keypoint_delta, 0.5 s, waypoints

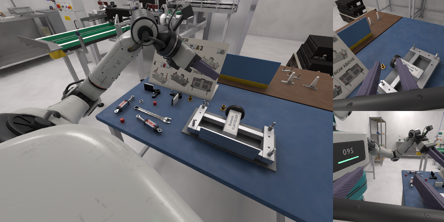R 250 166 58, -91 11 39, 40 14 90, 128. L 151 218 437, 79 56 26, 28 4 -96, 40. Base. Camera 482, 0 67 74, 100 0 0

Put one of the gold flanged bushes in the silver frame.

R500500500 L632608580448557499433562494
